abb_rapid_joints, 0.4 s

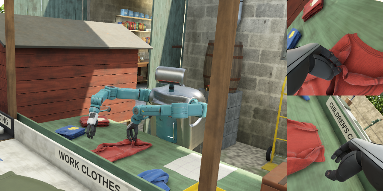R joints 111 29 -96 70 91 -53 7, 696 -125 91, 0 0 -100, 81 58 0, 35, tips 15 22 124, 22 72 125, 4 72 125. L joints 116 18 -104 104 99 -56 -4, 449 -14 40, -1 26 -97, -4 96 26, 0, tips 17 -44 122, 25 -55 125, 5 -53 123. Torso joints 167. Base. Camera 1670 1305 718, -68 -70 -20, -72 69 6
T_ROB_R: MoveAbsJ [111.1,28.5,-95.5,70.0,91.5,-52.6,7.0], vmax, fine, tool0;
T_ROB_R: g_MoveTo 34.5;
T_ROB_R: Set_thumb [15.1,22.2,124.3];
T_ROB_R: Set_index [21.6,71.9,125.4];
T_ROB_R: Set_middle [4.0,71.6,125.3];
T_ROB_L: MoveAbsJ [116.0,17.7,-103.5,103.9,99.3,-55.9,-4.4], vmax, fine, tool0;
T_ROB_L: g_MoveTo 0.0;
T_ROB_L: Set_thumb [17.3,-44.2,121.9];
T_ROB_L: Set_index [24.6,-55.4,124.9];
T_ROB_L: Set_middle [4.6,-52.7,123.1];
Set_torso [166.6];
Set_base [0.0,0.0,0.0];

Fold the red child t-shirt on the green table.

T_ROB_R: g_MoveTo 34.7;
T_ROB_R: Set_thumb [15.3,22.7,124.4];
T_ROB_R: Set_index [21.5,72.0,125.3];
T_ROB_R: Set_middle [4.0,71.7,125.3];
T_ROB_L: MoveAbsJ [116.4,15.2,-103.6,103.6,98.7,-56.4,-1.9], vmax, fine, tool0;
T_ROB_L: Set_thumb [18.5,-62.7,113.1];
T_ROB_L: Set_index [20.0,-39.8,117.6];
T_ROB_L: Set_middle [4.8,-48.6,121.0];
Set_base [0.1,0.0,0.0];
